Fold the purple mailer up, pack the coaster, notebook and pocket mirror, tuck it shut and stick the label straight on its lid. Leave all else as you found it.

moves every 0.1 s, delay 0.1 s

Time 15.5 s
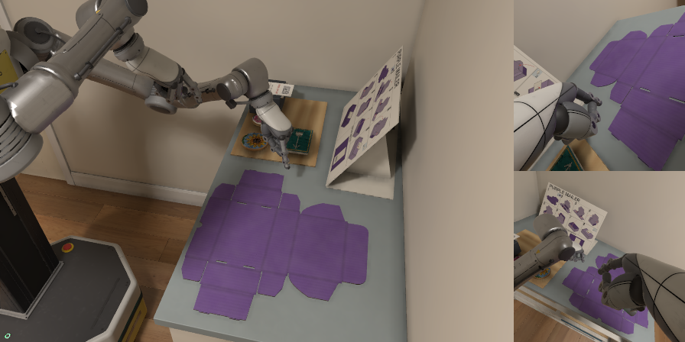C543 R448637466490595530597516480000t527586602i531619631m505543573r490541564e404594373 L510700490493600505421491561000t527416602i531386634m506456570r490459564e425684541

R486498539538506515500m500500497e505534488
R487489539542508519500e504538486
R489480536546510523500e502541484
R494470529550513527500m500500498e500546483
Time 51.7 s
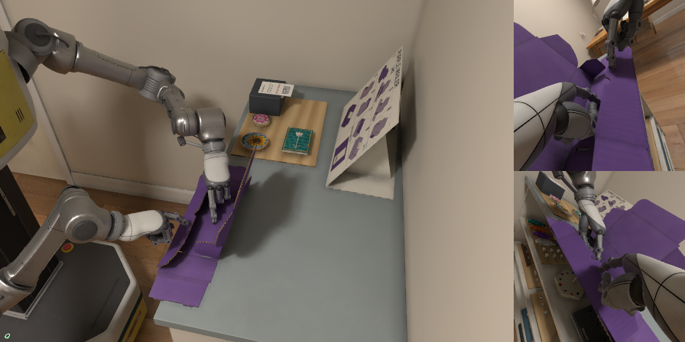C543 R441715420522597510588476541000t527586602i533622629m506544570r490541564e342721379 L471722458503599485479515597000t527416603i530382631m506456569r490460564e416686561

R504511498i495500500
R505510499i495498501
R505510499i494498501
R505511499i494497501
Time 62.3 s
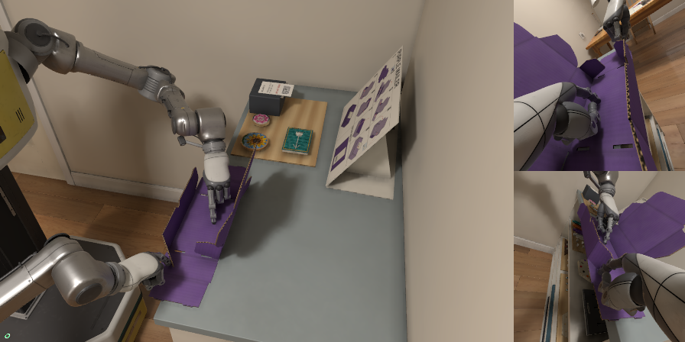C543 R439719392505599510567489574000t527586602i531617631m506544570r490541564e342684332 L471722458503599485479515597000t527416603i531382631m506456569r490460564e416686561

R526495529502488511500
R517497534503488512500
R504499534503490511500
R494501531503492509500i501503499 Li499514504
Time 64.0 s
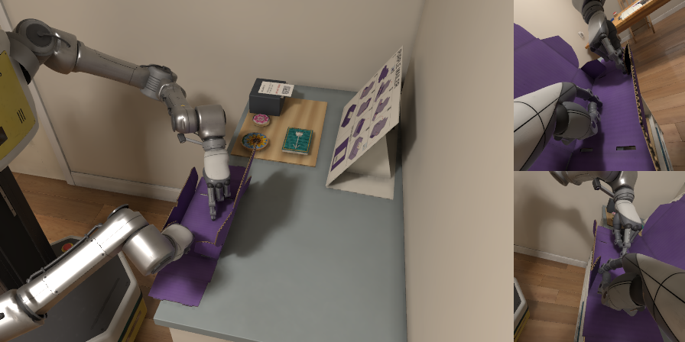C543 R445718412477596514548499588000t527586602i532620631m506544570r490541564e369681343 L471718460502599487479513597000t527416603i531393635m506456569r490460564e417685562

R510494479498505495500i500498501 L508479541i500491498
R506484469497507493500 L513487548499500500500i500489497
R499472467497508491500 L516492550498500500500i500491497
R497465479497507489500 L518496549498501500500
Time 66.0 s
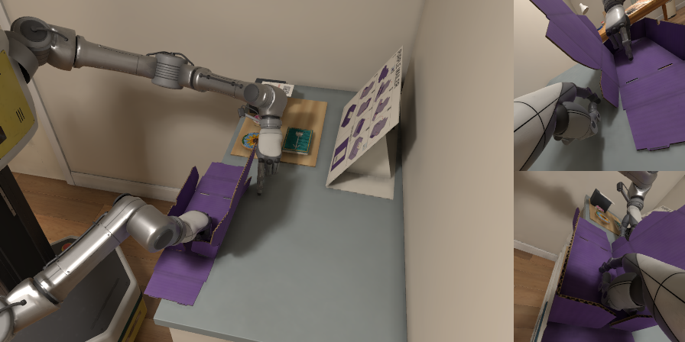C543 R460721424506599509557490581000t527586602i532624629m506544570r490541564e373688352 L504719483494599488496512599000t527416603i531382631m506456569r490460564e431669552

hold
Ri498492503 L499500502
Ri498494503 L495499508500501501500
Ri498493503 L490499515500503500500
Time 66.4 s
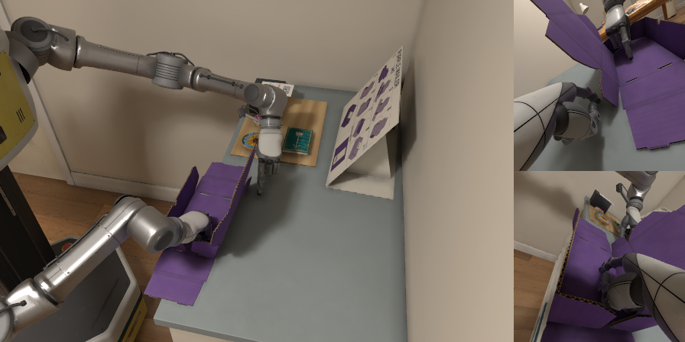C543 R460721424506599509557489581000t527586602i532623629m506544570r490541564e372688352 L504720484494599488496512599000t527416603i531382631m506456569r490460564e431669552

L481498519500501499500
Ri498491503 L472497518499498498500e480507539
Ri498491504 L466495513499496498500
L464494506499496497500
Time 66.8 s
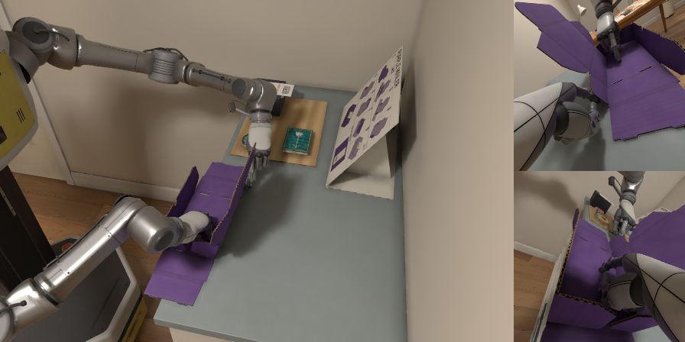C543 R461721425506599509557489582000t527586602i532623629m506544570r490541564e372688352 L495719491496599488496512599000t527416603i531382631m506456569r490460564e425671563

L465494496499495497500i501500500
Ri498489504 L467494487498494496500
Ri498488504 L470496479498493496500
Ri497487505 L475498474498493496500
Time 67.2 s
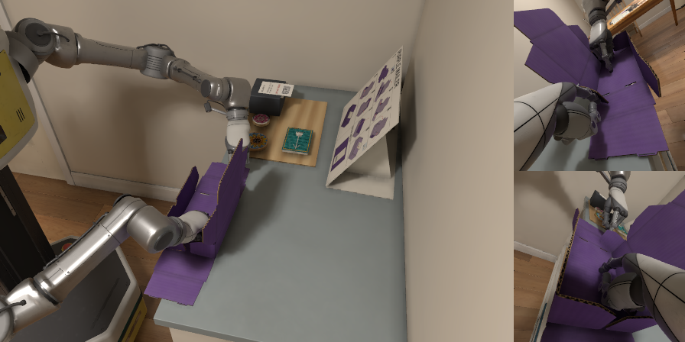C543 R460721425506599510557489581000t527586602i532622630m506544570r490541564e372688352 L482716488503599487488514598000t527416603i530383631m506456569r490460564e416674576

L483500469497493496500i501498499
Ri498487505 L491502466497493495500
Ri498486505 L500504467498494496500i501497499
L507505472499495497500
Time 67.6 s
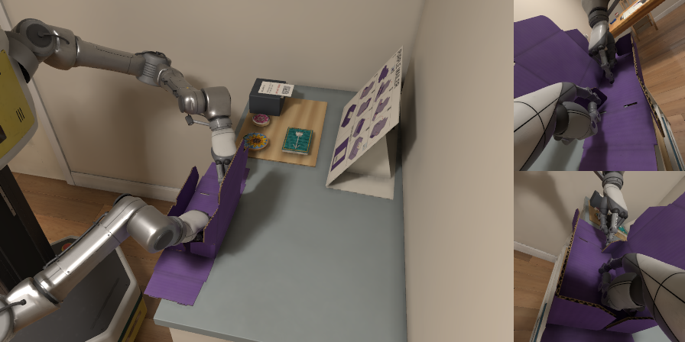C543 R461721425506599510557489581000t527586602i531621630m506544570r490541564e372688352 L476717476511598484479518596000t527416603i531383631m506456569r490460564e412680576

L510504481499497498500
L508503488
L505502495
Ri497486504 L502500498500500499500
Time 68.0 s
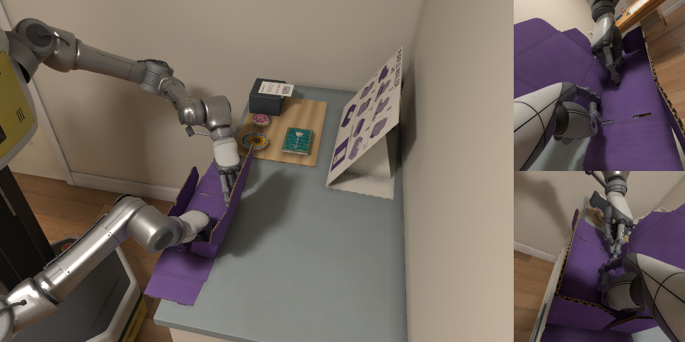C543 R461721425506599510557489581000t527586602i532621631m506544570r490541564e372688352 L480718469513598484476519595000t527416603i532381631m506456569r490460564e414684568

L500500500
Ri497485504
Li499500500
Ri497484505
hold
Ri497483505
Li498501501
L499499502
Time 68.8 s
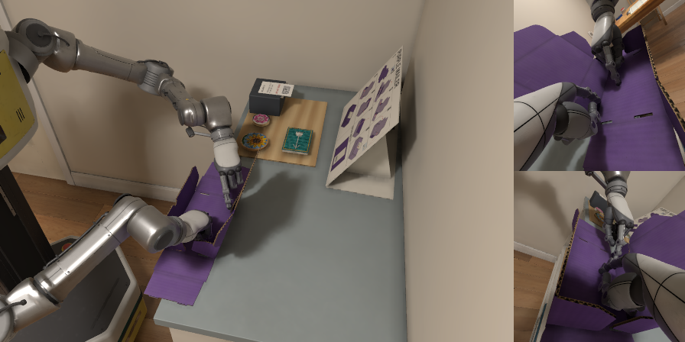C543 R461721425506599510557489581000t527586602i531621630m506544570r490541564e372688352 L480718469514598484476519595000t527416603i532380631m506456569r490460564e414684568

Ri497482505 L494497511501501501500
L490494522501503502500i499500500
Ri497481506 L494490535501506504500i500499499
L502489542501508505500
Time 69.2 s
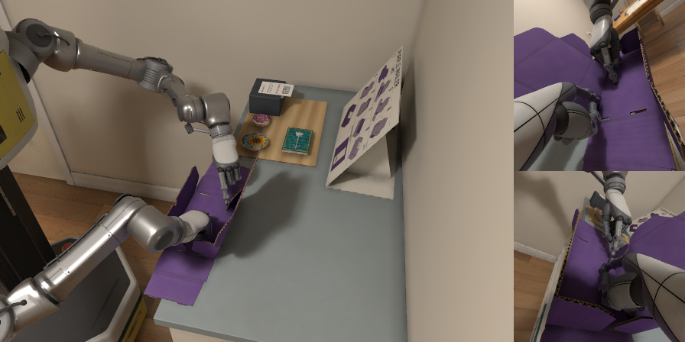C543 R461721425506599510557488581000t527586602i531620630m506544570r490541564e372688352 L478717473512598484478518596000t527416603i530381632m506456569r490460564e413682572

L511492537497509505500i501500500
Ri497481505 L516498525492509504500
L520502514488508502500
L522505507485507501500
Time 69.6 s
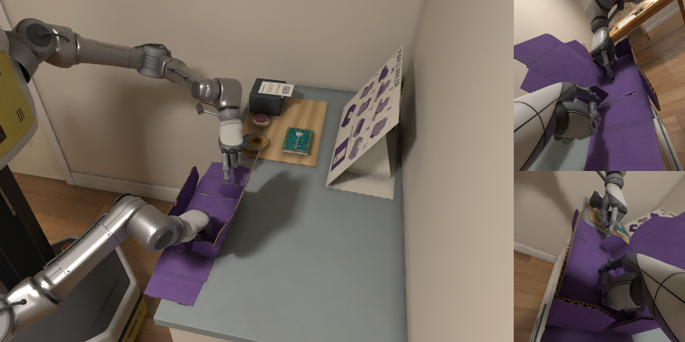C543 R461721425506599510557488581000t527586602i531620631m506544570r490541564e372688352 L481715487505598479488522597000t527416603i531381631m506456569r490460564e413675579

L523507503484507500500
L524508500484508500500
Ri497481505 L529507491485508500500
L532506480486508501500
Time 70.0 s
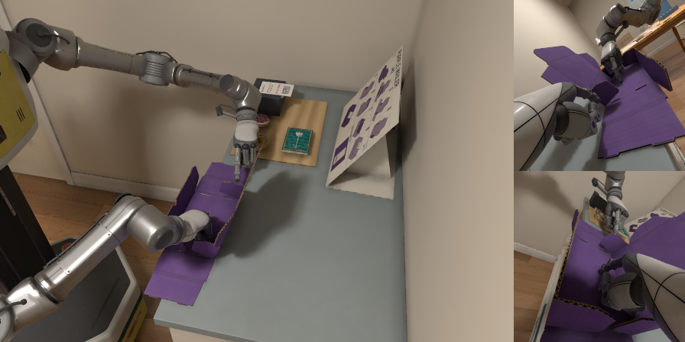C543 R461721425506599510557488581000t527586602i531619631m506544570r490541564e372688352 L490717488501590457498543590000t527416603i531381631m506456569r490460564e415680572

L523505468490507501500
L510503462494505500500
L495501471
L486500484
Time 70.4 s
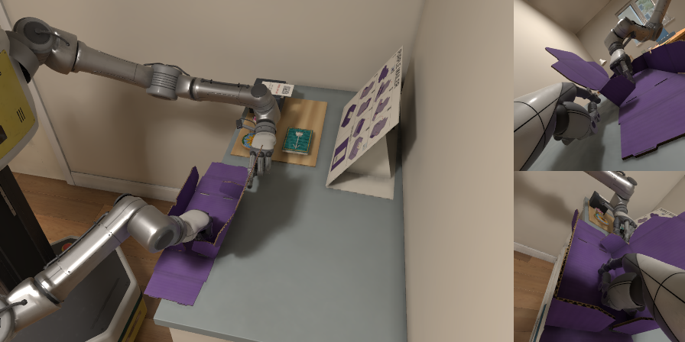C543 R461721425506599510557488581000t527586602i531619631m506544570r490541564e372688352 L499719477495582443507557582000t527416603i531381631m506456569r490460564e425680551

L483500496500500500500
L486499499i500499499
L491499499
hold
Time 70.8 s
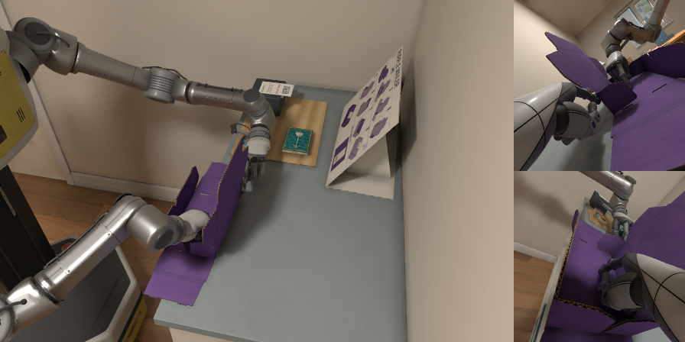C543 R461721425506599510557488581000t527586602i531619631m506544570r490541564e372688352 L494719473495582443507558581000t527416603i530383632m506456569r490460564e422684554

Ri498481504 Li502497498
Li502496498
L501499499
L509498507
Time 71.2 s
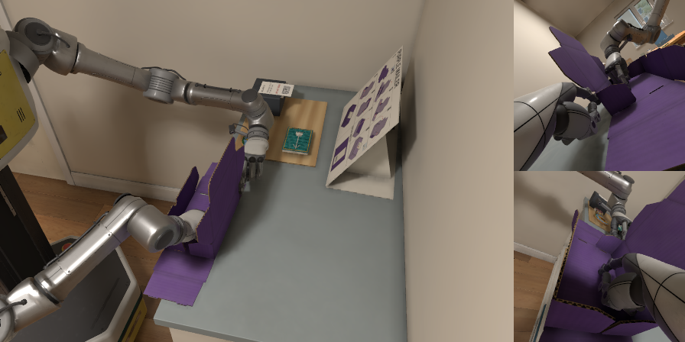C543 R461721425506599510557488581000t527586602i531618631m506544570r490541564e372688352 L493719473495581442507558581000t527416603i530384632m506456569r490460564e421684554

L517498518i502496499
L513498530503498500500i500499500e506486507
Ri497480505 L501498537505496500500i499501501e494493527
L485496537508492500500i499502501e478501547
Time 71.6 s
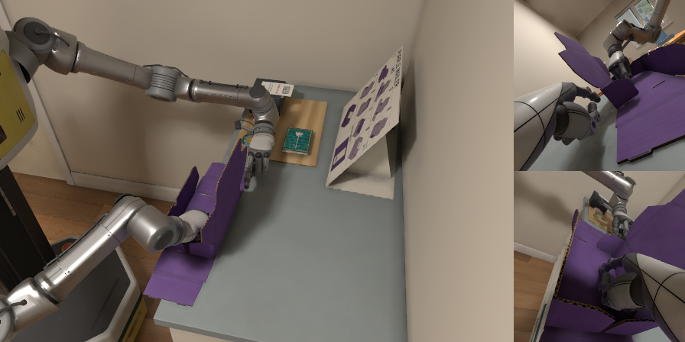C543 R461721425506599510557488581000t527586602i532619631m506544570r490541564e372688352 L498719479495582443506557582000t527416603i532379630m506456569r490460564e423681554

L472494531510489501500e467502557
L465493525512487501500
Ri497480505 L463493523512487501500
L462494521512488501500
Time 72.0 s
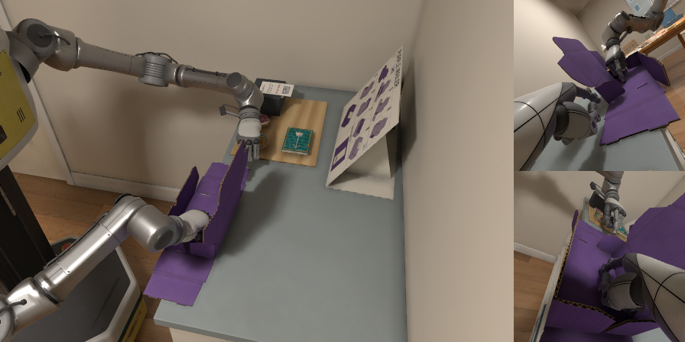C543 R461721425506599510557488581000t527586602i531618631m506544570r490541564e372688352 L489717494502589455494545589000t527416603i531381631m506456569r490460564e412680576

Ri498480506 L460495520511488501500
L457498518511489502500
L454500516510490502500
Ri498481505 L452502513509492503500
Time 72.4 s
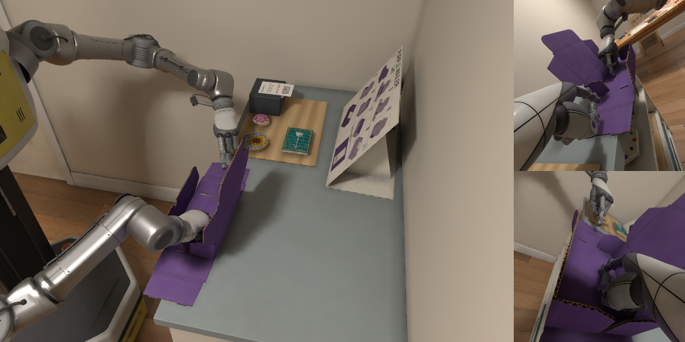C543 R461721425506599510557488581000t527586602i531618631m506544570r490541564e372688352 L473715503507596472477529593000t527416603i531381631m506456569r490460564e398672595

L450503509508493503500
L452505500507495502500
Ri498482505 L455507490505498501500
L469508479502500498500
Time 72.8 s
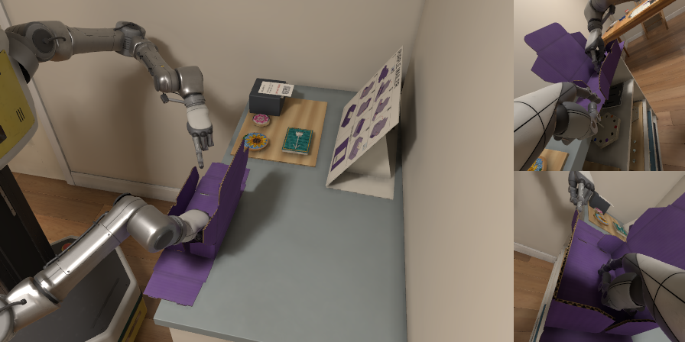C543 R461721425506599510557488581000t527586602i531618632m506544570r490541564e372688352 L453717508507599484466517593000t527416603i531381631m506456569r490460564e386668605

Ri498482504 L485508475500500495500
Ri498483504 L495506482499500496500
L498503492
Ri497482504
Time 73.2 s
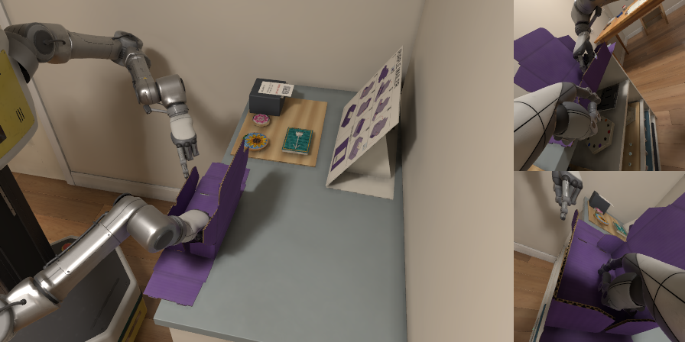C543 R461721425506599510557488581000t527586602i531618631m506544570r490541564e373688352 L445720500511598486467517593000t527416603i531381631m506456569r490460564e383677602

L500499499
hold
Ri498483505
L500500499
L500500498
hold
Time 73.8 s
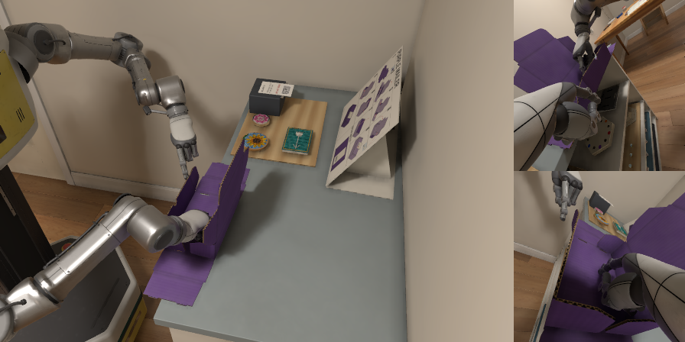C543 R461721425506599510557488581000t527586602i531618631m506544570r490541564e373688352 L445720499511598485467518593000t527416603i531381631m506456569r490460564e383677602

hold
hold
L510499503
L520499505500501500500
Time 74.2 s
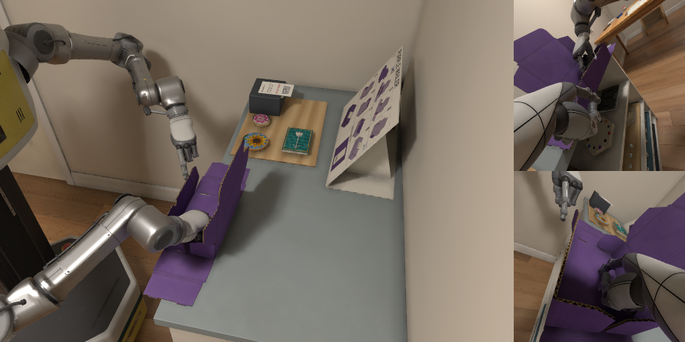C543 R461721425506599510557488581000t527586602i531619631m506544570r490541564e372688352 L445720499511598485467518593000t527416603i531381631m506456569r490460564e383677602

L531497502501503502500
L536495496503505505500
L538492488504508508500
L535491480504509510500
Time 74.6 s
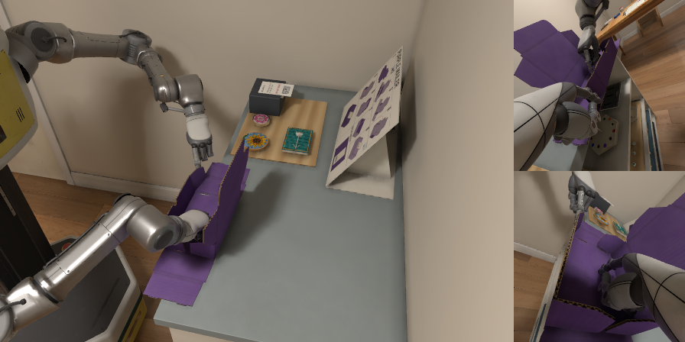C543 R461721425506599510557488581000t527586602i531618631m506544570r490541564e372688352 L458719499506599487471514595000t527416603i532382631m506456569r490460564e393672599

L527491472504510511500
Ri497483504 L519492466504511511500
L508494462503512511500
L499497461503511511500i499498499
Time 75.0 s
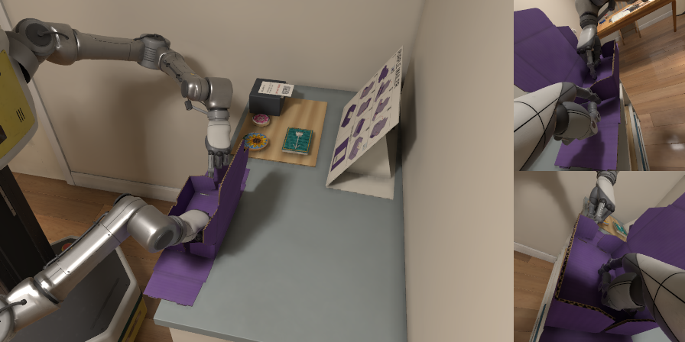C543 R461721425506599510557488581000t527586602i531618631m506544570r490541564e372688352 L467716488489599492485506599000t527416603i531383632m506456569r490460564e412669584

L488501467503510511500
L481503475502509509500i500497499
L480503485501505505500i501498499
L485502493i501498499
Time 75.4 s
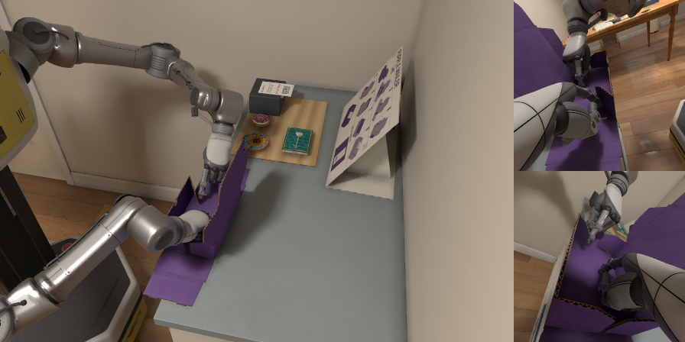C543 R461721425506599510557488581000t527586602i531619631m506544570r490541564e372688352 L462717476474597498498501600000t527416603i530381631m506456569r490460564e422670570

L491501498i501499499
hold
Ri498483505 L499500499i501500500
hold
hold
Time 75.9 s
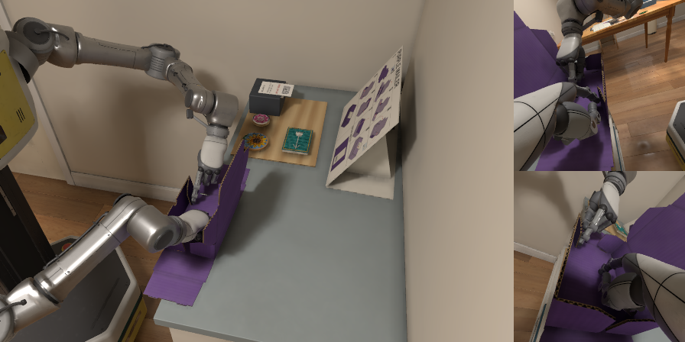C543 R461721425506599510557488581000t527586602i531619631m506544570r490541564e372688352 L459717475474596498498501600000t527416603i531380630m506456569r490460564e422671570

Li501500500
hold
Li501501500
Li501501501
L502499501
L512497508500498498500
L521495517499495495500
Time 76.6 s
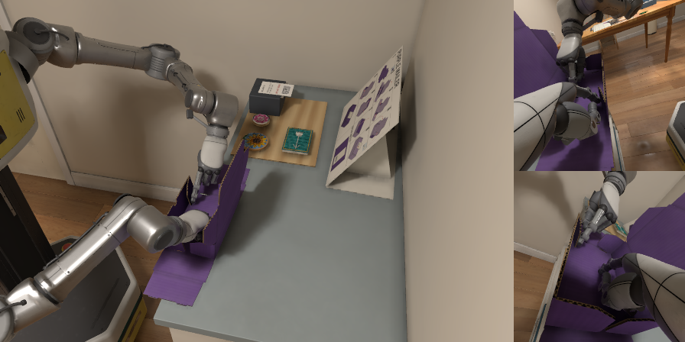C543 R461721425506599510557488581000t527586602i531619631m506544570r490541564e372688352 L459717475474596498498501600000t527416603i532381631m506456569r490460564e422671570

L522492531498491491500
Ri497482505 L514491539497488488500
L500494536495486487500i499500500
L486499525492486489500
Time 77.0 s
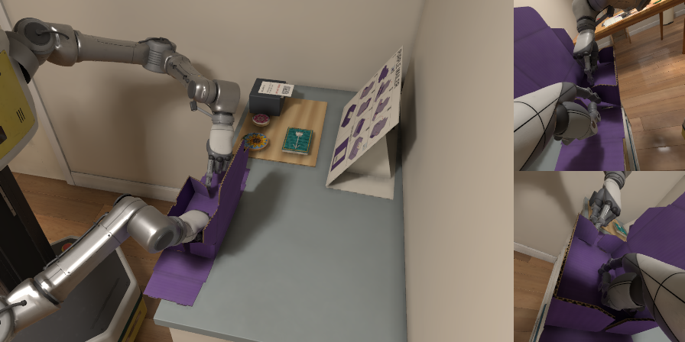C543 R461721425506599510557488581000t527586602i531619631m506544570r490541564e372688352 L467714486485599494487504599000t527416603i532382631m506456569r490460564e416668580

L477502516491486490500
L472503512490486490500
L467504508489486491500
L462504503489486492500e442534518
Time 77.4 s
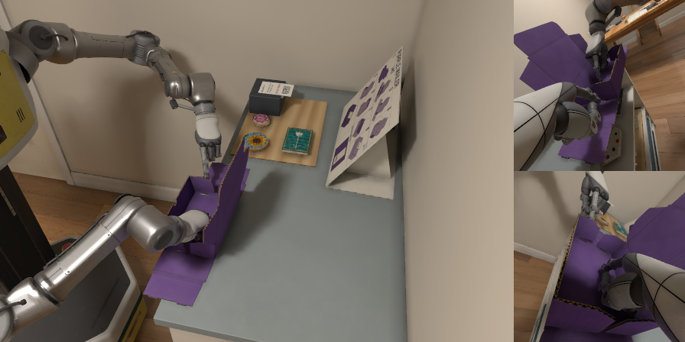C543 R461721425506599510557488581000t527586602i531619631m506544570r490541564e372688352 L460714494503598481469519593000t527416603i531382631m506456569r490460564e399671595

L456504494490487493500e439548504
L456504485491488495500e442555491
Ri498483505 L473502476494492497500
L494501470
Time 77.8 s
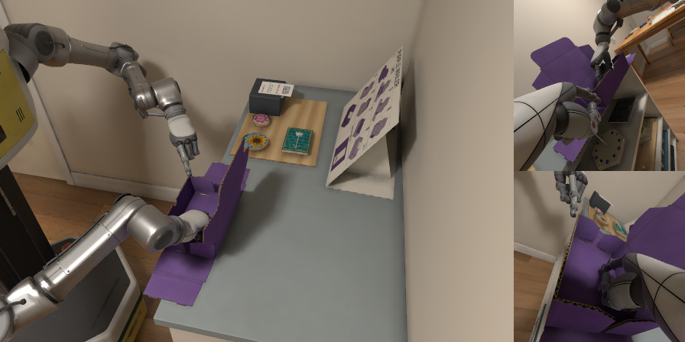C543 R461721425506599510557488581000t527586602i531619631m506544570r490541564e372688352 L445716492517594469456535583000t527416603i531382631m506456569r490460564e375688599

L511500475
L514501488499500500500
L500503507498498498500
L484507522496496497500i500499499
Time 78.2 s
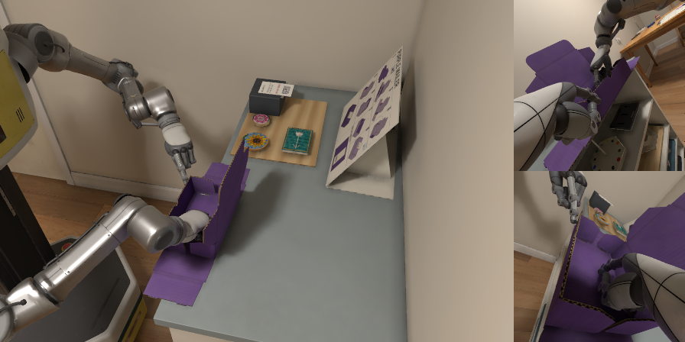C543 R461721425506599510557488581000t527586602i532619631m506544570r490541564e373688352 L446716483519593468454537580000t527416603i531382632m506456569r490460564e377696591

L481514530492494494500
Ri497483504 L487520530489492492500
L491524530488490491500
Ri498483504 L492524529489489491500
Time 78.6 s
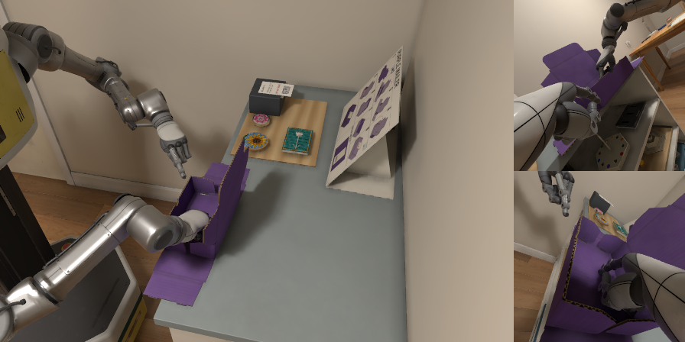C543 R461721425506599510557488581000t527586602i531618631m506544570r490541564e372688352 L441721493528587460451549572000t527416603i531381631m506456569r490460564e357698596

L492523528489490491500
L493522526490491491500
L495517520492493493500
L497511512495495496500
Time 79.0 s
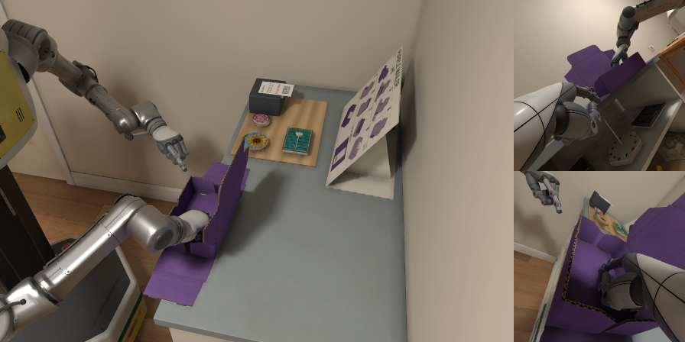C543 R461721425506599510557488581000t527586602i531619631m506544570r490541564e373688352 L438729505544576452449565557000t527416603i531381631m506456569r490460564e335701595

L499506505
Ri498483505 L499502501499499500500
hold
hold
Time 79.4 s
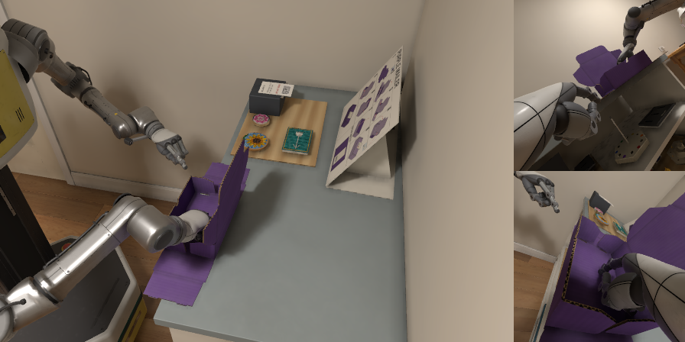C543 R461721425506599510557488581000t527586602i531618631m506544570r490541564e373688352 L438732508549572451449569551000t527416603i531381631m506456569r490460564e330701594

hold
Lt498507507i499501501m500502504
Lt493528525i497503503m500502522r500499501
Lt486567534i495508505m500473556r500499504
Lt485578522i496506503m501438560r500499505
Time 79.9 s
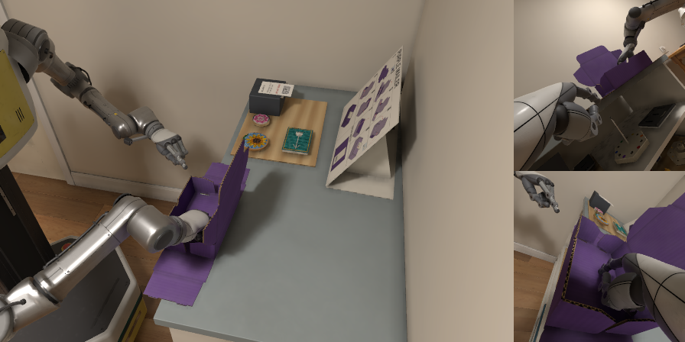C543 R461721425506599510557488581000t527586602i531619631m506544570r490541564e373688352 L438732508549572451449569551000t525424613i530381632m505459576r490459564e330701594

Lt490560504r500499505
Lt495534494i499500500m501463509r500498504
Lt498515496m501481500
Lt499507498
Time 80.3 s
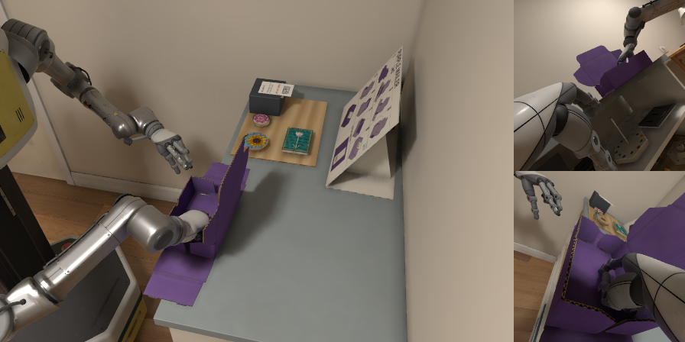C543 R461721425506599510557488581000t527586602i531619631m506544570r490541564e373688352 L438732508549572451449569551094t510503635i526387635m506398636r490458570e330701594

Ri498483504
L504502499
L514510495
L523515492
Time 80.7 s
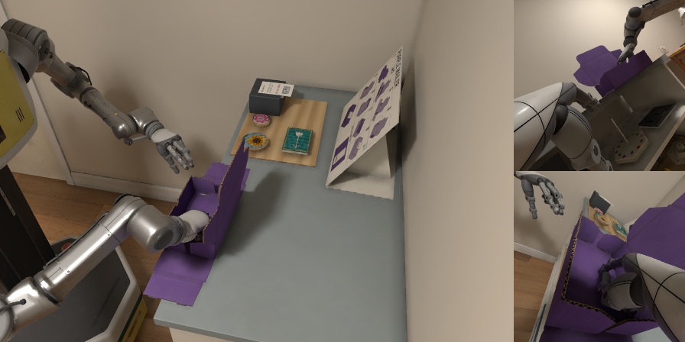C543 R461721425506599510557488581000t527586602i531619631m506544570r490541564e373688352 L438732508549572451449569551104t509510633i526388635m507387635r490457571e330702593

L529512490
Ri498483505 L530505491
L529499492
L525493494501500500500t500498501i500502501m500502500
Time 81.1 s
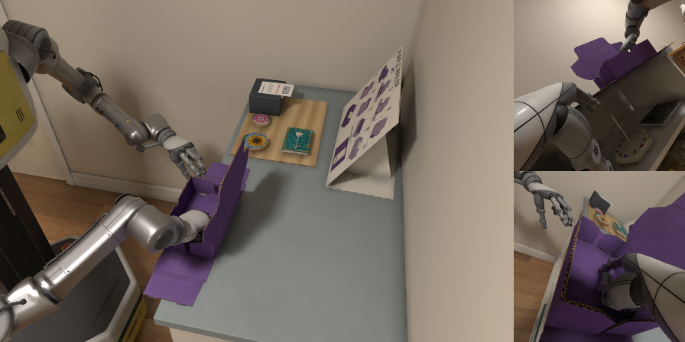C543 R461721425506599510557488581000t527586602i531618631m506544570r490541564e373688352 L449737504549572450449569551104t509510633i526388635m507387635r490457571e341706590

L515481498503500502500
L507471501505501504500t501496501
L503466501506503505500t500499500
L504467499506506506500t500493502i500503501m499503500r500500499
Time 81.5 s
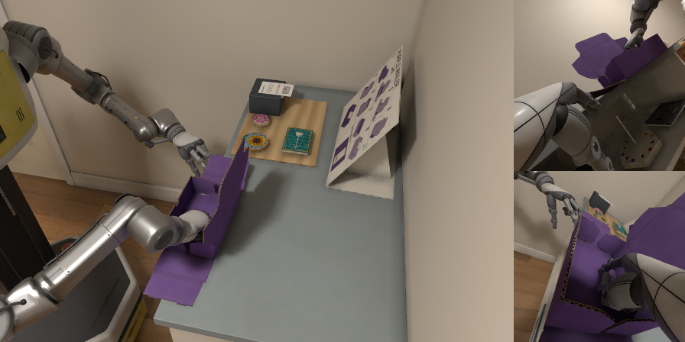C543 R461721425506599510557488581000t527586602i531619631m506544570r490541564e373688352 L456731504546575453448566554102t509508634i526390636m507390636r490457571e349705590

L505469498507508506500t500483503i499508502m499508500r500500497
L506471496507510506500t500483503i499508502m499508500r500500497e543459526
L505472494507512505500t499477502i499511502m500511500r500500497e547451525
L505473493507513505500t499486501i500507501m500506500r500500497e550441523
